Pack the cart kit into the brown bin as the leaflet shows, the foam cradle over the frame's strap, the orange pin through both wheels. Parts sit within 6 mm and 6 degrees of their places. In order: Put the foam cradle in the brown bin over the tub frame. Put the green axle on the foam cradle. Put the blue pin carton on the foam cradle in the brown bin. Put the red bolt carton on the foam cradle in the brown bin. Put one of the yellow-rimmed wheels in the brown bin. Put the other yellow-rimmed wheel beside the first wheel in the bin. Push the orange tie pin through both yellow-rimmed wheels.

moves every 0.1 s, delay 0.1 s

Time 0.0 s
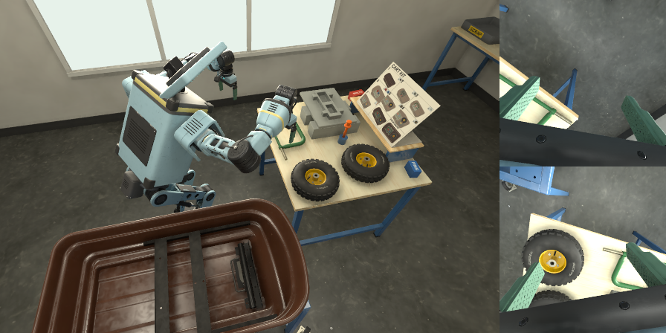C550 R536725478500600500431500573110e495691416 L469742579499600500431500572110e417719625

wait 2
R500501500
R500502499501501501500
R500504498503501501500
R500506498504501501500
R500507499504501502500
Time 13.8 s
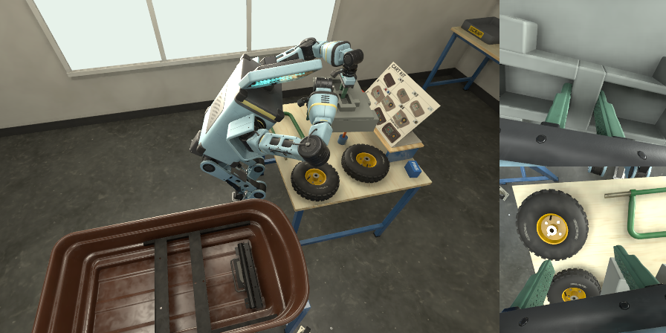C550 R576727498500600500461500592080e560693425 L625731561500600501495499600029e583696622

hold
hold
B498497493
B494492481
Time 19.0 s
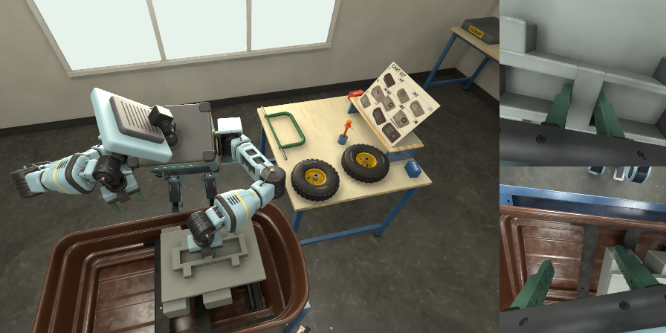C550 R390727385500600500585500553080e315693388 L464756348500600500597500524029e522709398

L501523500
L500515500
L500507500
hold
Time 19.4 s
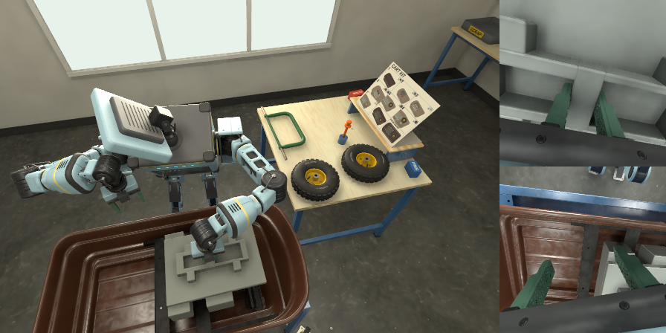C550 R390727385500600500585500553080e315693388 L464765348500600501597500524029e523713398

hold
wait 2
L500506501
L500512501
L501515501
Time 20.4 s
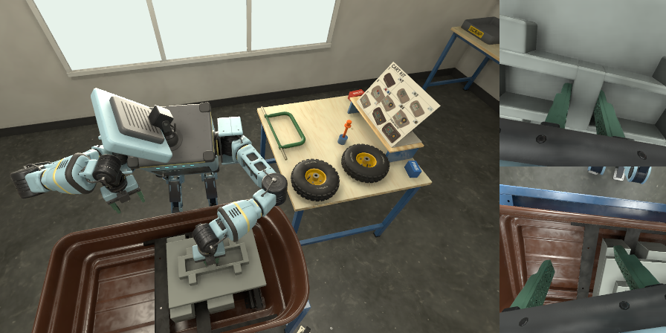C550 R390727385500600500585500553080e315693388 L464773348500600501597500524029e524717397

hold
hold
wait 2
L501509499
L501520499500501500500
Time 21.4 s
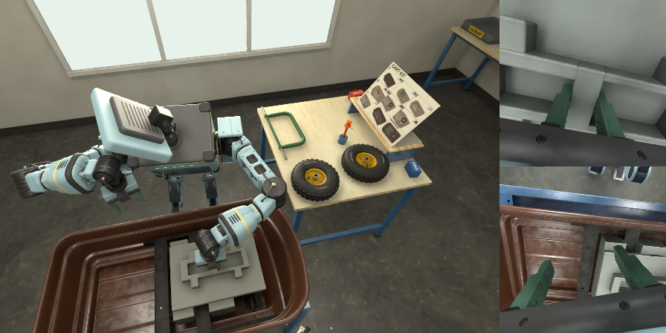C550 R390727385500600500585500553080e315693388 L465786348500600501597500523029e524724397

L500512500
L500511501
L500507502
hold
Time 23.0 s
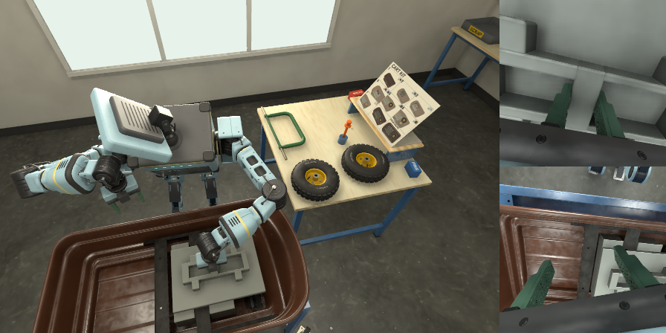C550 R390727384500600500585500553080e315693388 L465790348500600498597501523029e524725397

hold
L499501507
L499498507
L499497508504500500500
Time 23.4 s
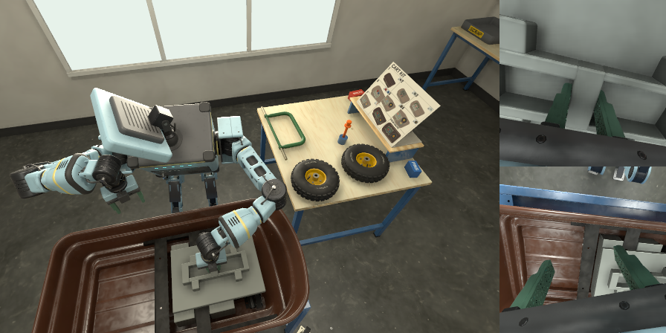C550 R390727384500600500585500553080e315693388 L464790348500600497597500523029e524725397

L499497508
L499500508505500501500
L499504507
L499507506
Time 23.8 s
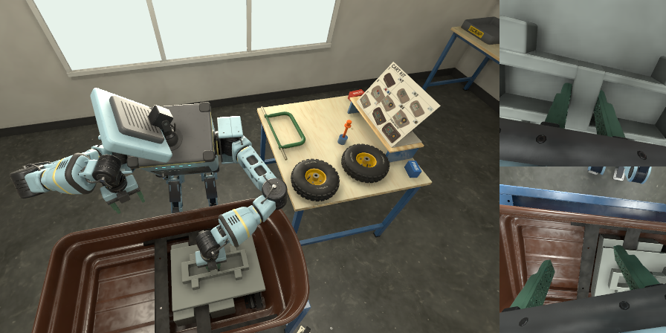C550 R390727384500600500585500553080e315693388 L464789349500600498597500523029e524724397

L499509507
L499509507
hold
hold
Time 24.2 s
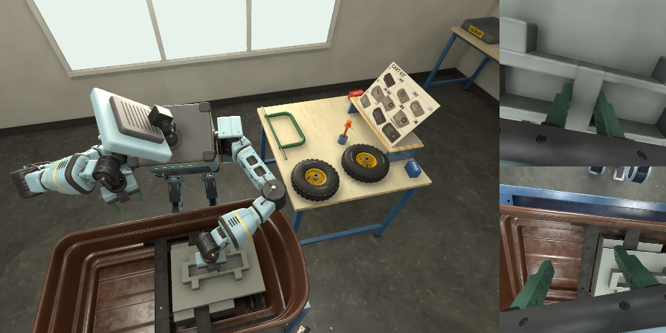C550 R390727384500600500585500553080e315693388 L464790349500600500597500523029e524725397

hold
L499502508
L499496508
L499493507
L499491506
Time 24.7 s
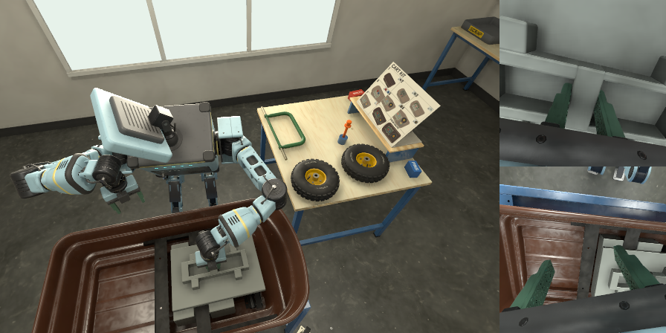C550 R390727385500600500585500553080e315693388 L464788350500600498597500522029e524724398

L499493504
hold
hold
L500499500504499501500
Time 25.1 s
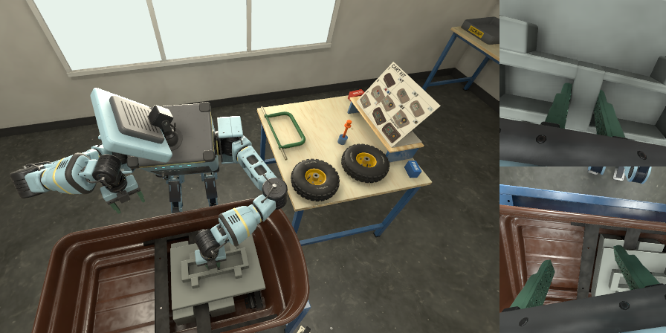C550 R390727385500600500585500553080e315693388 L464787350500600500597500522029e524724397

L501499498505499501500
L501499497505500501500
L500499496504500500500e493496496
L500499495e495498497
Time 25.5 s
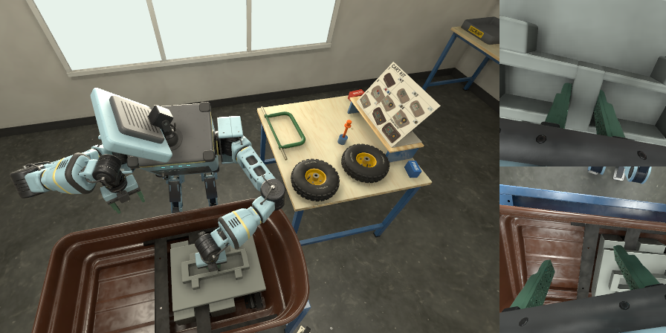C550 R390727385500600500585500553080e315693388 L465787349500600507597499523029e522724396

L501499495501500501500e497500498
L501499497501500501500
hold
hold
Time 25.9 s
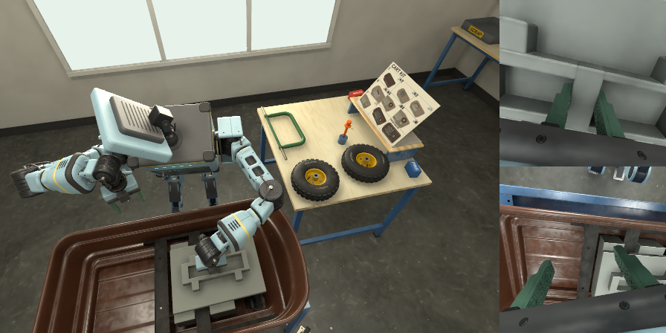C550 R390727385500600500585500553080e315693388 L465787347499600508597499523029e521723395

hold
L500502499499500500500
L500506498
L500507499499501500500
L500506500
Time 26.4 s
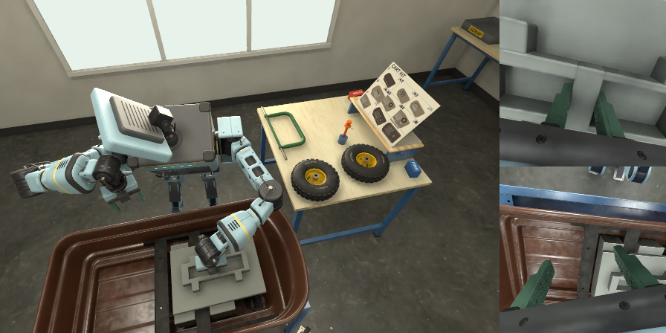C550 R390727385500600500585500553080e315693388 L465788347500600507597499523029e521725395

L500506500
L500506500
hold
hold
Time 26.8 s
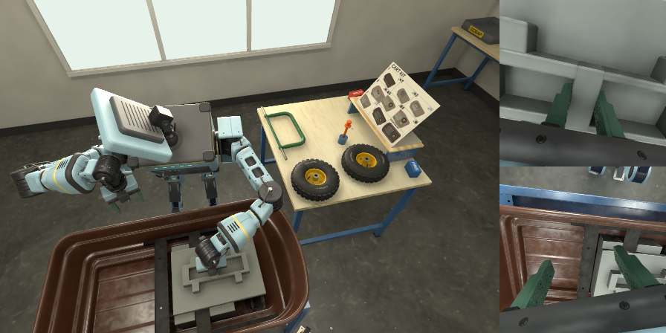C550 R390727385500600500585500553080e315693388 L465791347499600506598499522029e521726395

hold
L500502500500500500522
hold
hold
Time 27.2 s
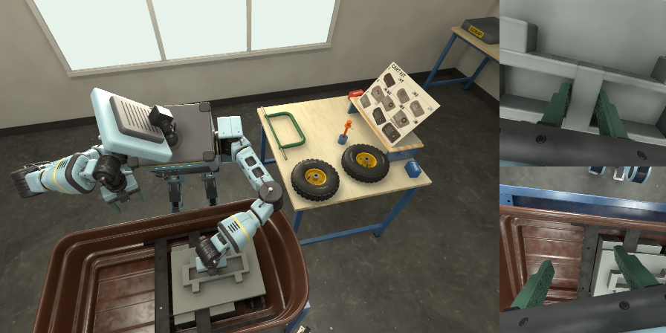C550 R390727385500600500585500553080e315693388 L465791347499600506598499522049e521726395

hold
L500493500
L500481501
R503502496500496500478 L499470502
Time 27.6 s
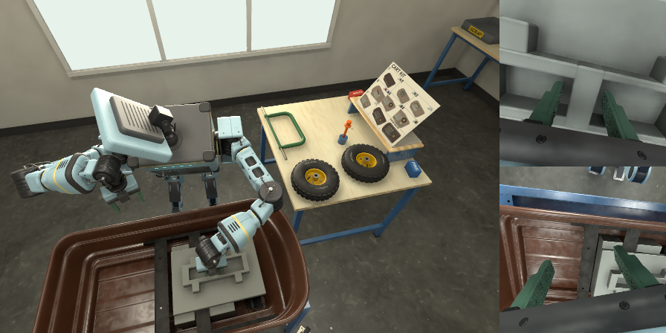C550 R390727385500600500585500553080e315693388 L465788347499600506598499522051e521724396

R508506487500489500500 L498463505
R515511477500480500500 L497462511500506500500e501478502
R521515468500472500500 L495466518500517500500
R524518463500468500500 L492471525499527500500
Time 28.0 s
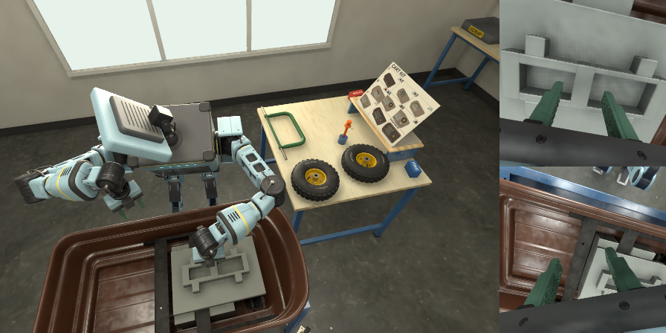C550 R396731376500600500566500575058e321697383 L463772351500600505599499511051e523716397

R524519462499467499500e525512485 L489475532499534500500
R524518462499467499500e524503490 L488477536499536501500
R524517462499467499500e526506489 L488478539499537501500
R525517462499466500500e530513487 L487479539499537501500
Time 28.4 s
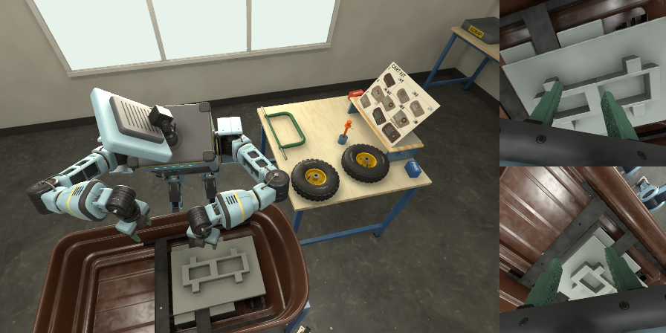C550 R406739359500600501523499597058e332701377 L458761366501600503591500459051e526712400

R525519461499466500500e531515488 L486479538499536501500
R524518462499468499500e532512490 L487480537500535500500
R522515466499471499500e529510493 L488481535500533500500
R518513473499476499500e525508495 L490485529500527501500
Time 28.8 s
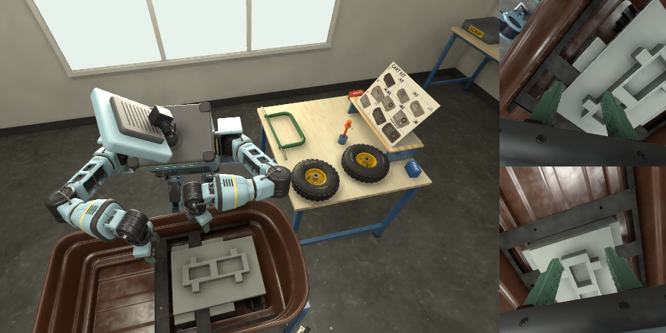C550 R416746344500600501475499597058e346707372 L452753382501600501558500419051e525708400

R512509481499483500500 L493489520500519501500
R507505488499490500500 L496494511500511500500
R503502495 L498497504
L499499501
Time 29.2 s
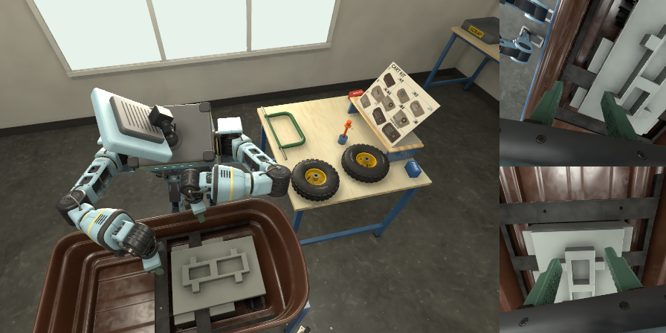C550 R420749338500600501459499591058e352708372 L450749388501600500541500409051e525706400

hold
hold
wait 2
B499502504
B497505511
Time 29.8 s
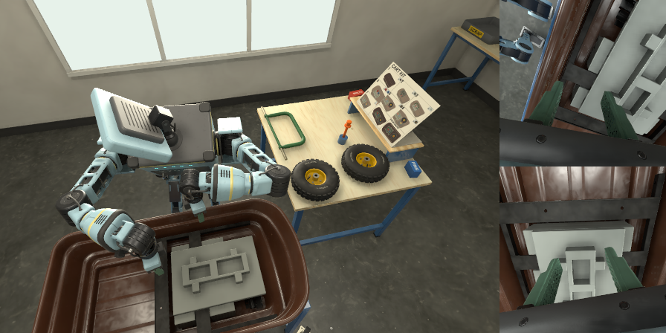C550 R421749338500600500459500591058e352708372 L450749388501600500542500409051e525706401

B495508518
B493512525
B490515532
B488518539
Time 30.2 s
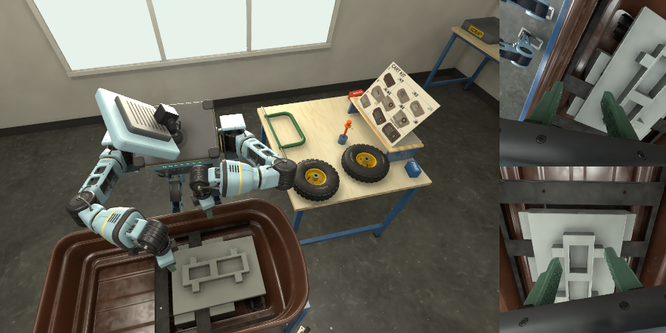C550 R435749342500600500452500588058e365708371 L461749394501600501549500413051e535706413

B486520546
B485523552
B483525558
B481527563
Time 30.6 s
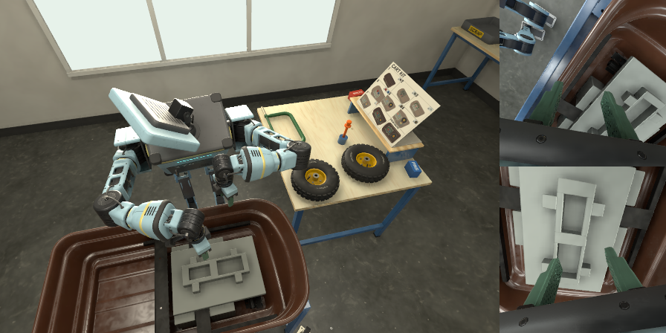C550 R465749355500600501439500579058e391708372 L483749410500600501561500421051e552706440

B479530568
B478532572
B477533575
B476534578
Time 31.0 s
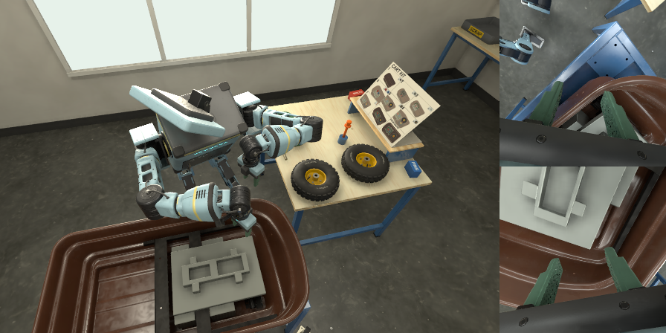C550 R503749380500600501424499564058e426708381 L508749438500600501577500436051e570706482

B475535580
B474535582
B474536584
B474536585
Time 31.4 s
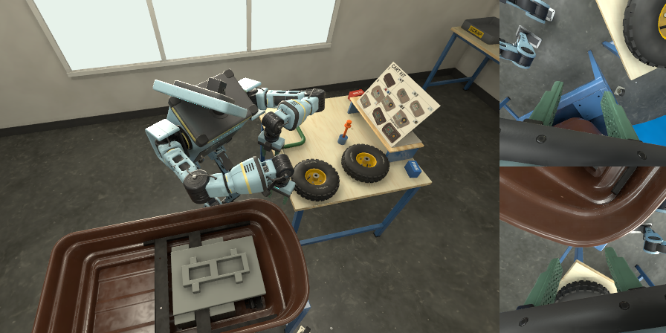C550 R538749418500600500410499544058e464708400 L529749476500600501590500457051e578706533

B474536583
B474536583
B475535580
B476534579
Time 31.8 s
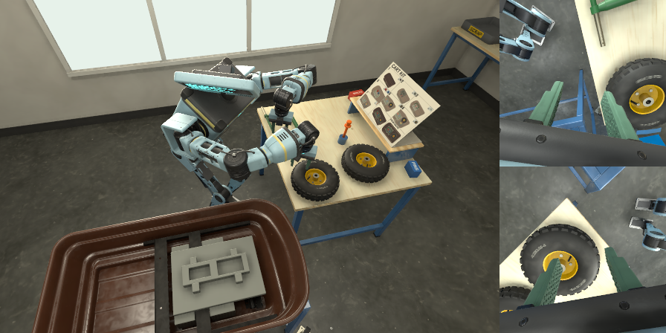C550 R563749465499600500402499520058e496708429 L540749518500600501598500481051e573706586

B477532575
B478531571
B480530568
B481527563
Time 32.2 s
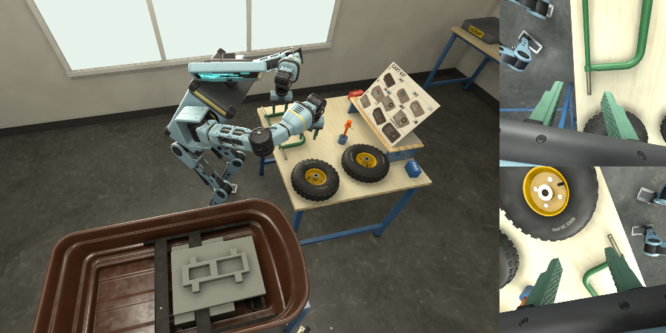C550 R575749509500600500400500498058e517708459 L540749556500600500600500503051e558706630

B483525557
B485523552
B486521547
B488518540
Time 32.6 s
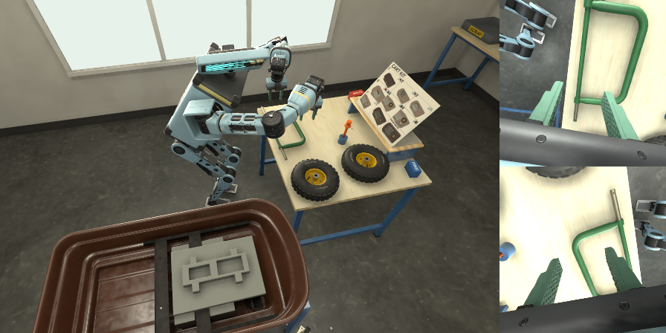C550 R577749543500600500402500482058e528708484 L536749584500600500598500519051e541706659

B490515533
B493511526
B495508519
B497505511
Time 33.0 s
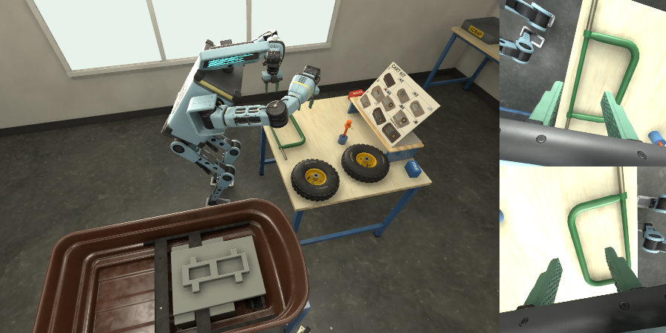C550 R576749560500600500404500474058e532708498 L531749597500600500596500527051e530706673

hold
hold
hold
hold
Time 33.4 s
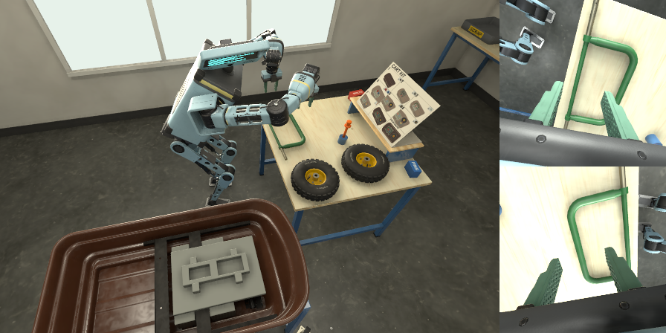C550 R576749561500600500404500473058e532708498 L531749598500600501596500528051e530706674

hold
R501509504 L501513496
R503521508 L503529492
R504533513 L504542488
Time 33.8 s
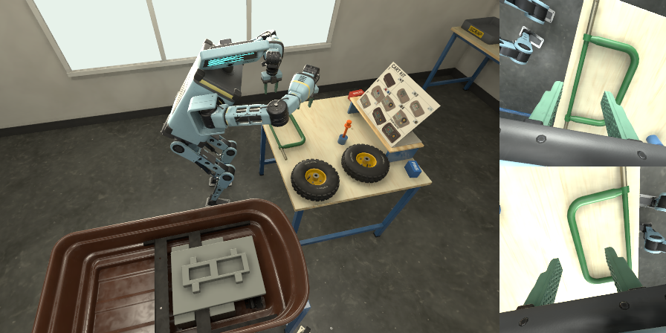C550 R576753563500600500404500473058e533711500 L531755597500600501596500528051e531710672

R505540516500501500500 L505549486
R505543517 L504551485499501500500e508526488
R505542517e504519515 L504547486e506523489
R504539516e503517515 L503535490
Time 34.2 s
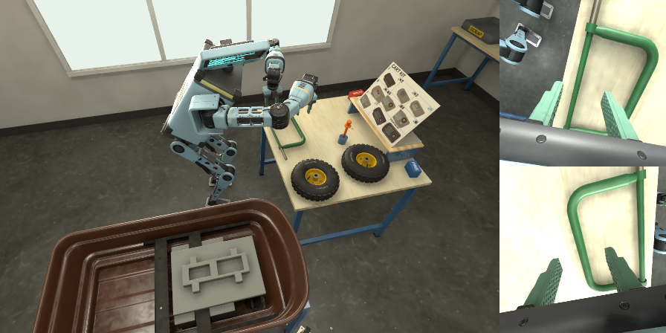C550 R578771570499600500404499474058e535720506 L533776591499600500596501527051e535721667

R504534514e502516514 L502523494
R503525510 L501511497
R502516507
R501508503
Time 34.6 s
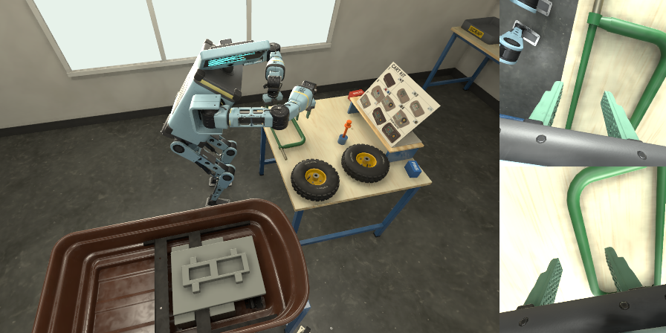C550 R579782575499600500404500474058e536725510 L534783589500600500596500527051e535724666

hold
hold
hold
R499513500 L501513500
R499527501 L501527500
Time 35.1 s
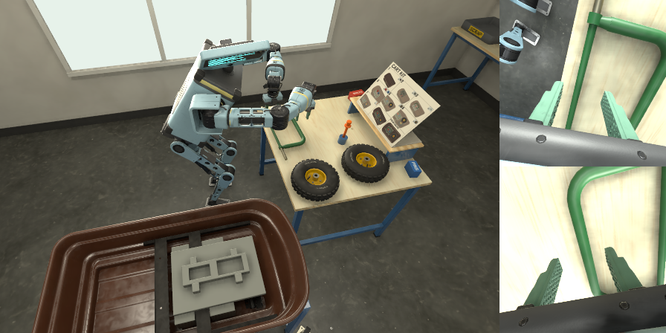C550 R580785575500600500404500473058e536727511 L534785589500600500596500527051e535725666

R500537501 L501536500
R500539501 L501539499500500499500
R499535500e499515503 L500536499
R500527500500500499500 L500528500
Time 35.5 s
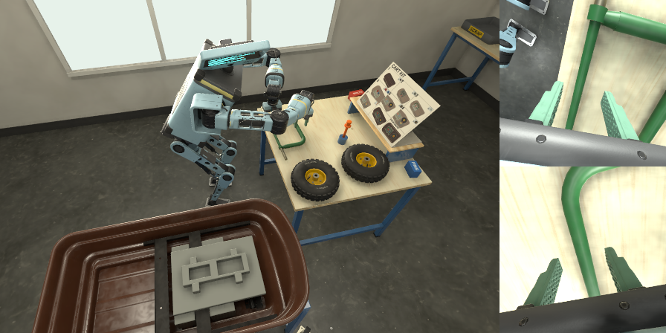C550 R579801575500600500404500473058e535735512 L534801589500600500596500527051e535735665

R500521501 L500522500
R500519501 L500518500e499508500
R500517500 L500516500e499507500
R500514499 L500514500e499507500
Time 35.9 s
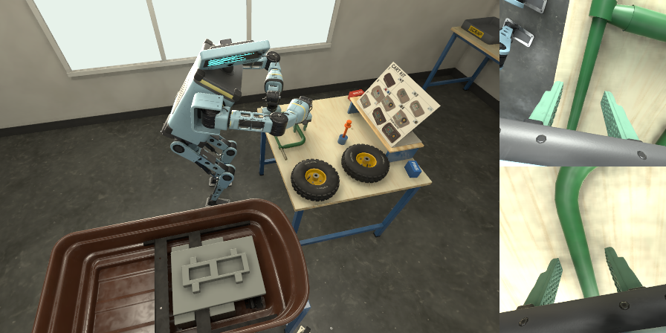C550 R579810576500600500404500473058e535739514 L534809589500600500596500527051e535739664

R500508500 L500509500e500504499
R500503500
hold
hold
R500502500500500500460 L500500500500500500460
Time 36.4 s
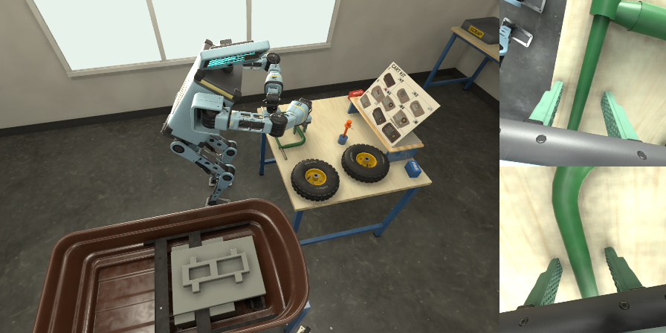C550 R579811576501600500404501473058e535741514 L534811589500600500596499527051e535740664

R500502500500500500460 L500500500500500500460
R500502500500500500460 L500500500500500500460
R500502500500500500466 L500500500500500500464
hold
